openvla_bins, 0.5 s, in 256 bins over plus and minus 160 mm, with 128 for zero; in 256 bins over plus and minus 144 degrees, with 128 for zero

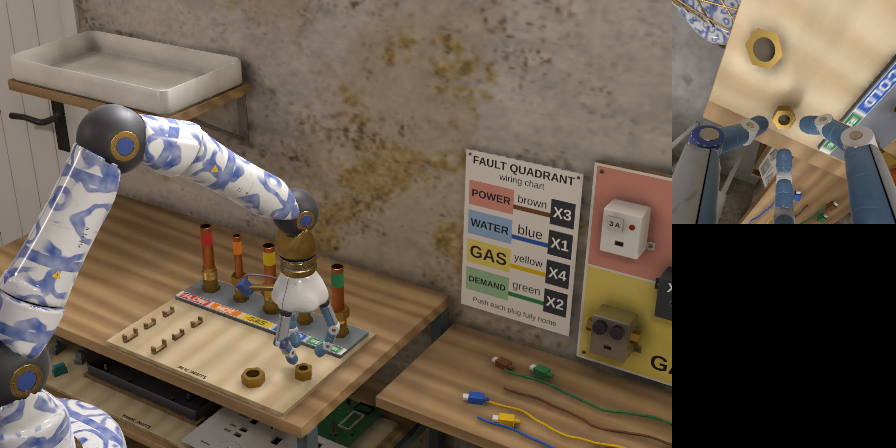R -55 206 1686, 3 89 45, 57 -38 73, 38, tips 0 -27 147, 23 14 146, -23 14 147. Base. Camera 994, -2 -90 -44

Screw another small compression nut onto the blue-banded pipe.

129 155 141 128 128 128 51 128 132 129 125 127 128 132 125 128 128 128 128
